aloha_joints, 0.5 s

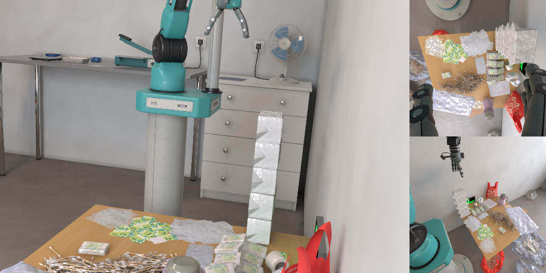R joints -40 18 88 0 73 -50, 373 291 654, 0 0 -100, 0 100 0, 106, tips 0 -64 122, 19 62 123, 0 62 123, -19 62 123. Camera 1826 541 647, -96 -20 -22, -22 97 7
[-0.690, 0.320, 1.543, 0.000, 1.278, -0.881, 1.00, 0.000, -0.064, 0.122, 0.019, 0.062, 0.123, 0.000, 0.062, 0.123, -0.019, 0.062, 0.123]

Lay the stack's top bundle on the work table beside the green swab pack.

[-0.730, 0.353, 1.561, 0.021, 1.217, -0.860, 1.00, 0.000, -0.064, 0.122, 0.019, 0.062, 0.123, 0.000, 0.062, 0.123, -0.019, 0.062, 0.123]
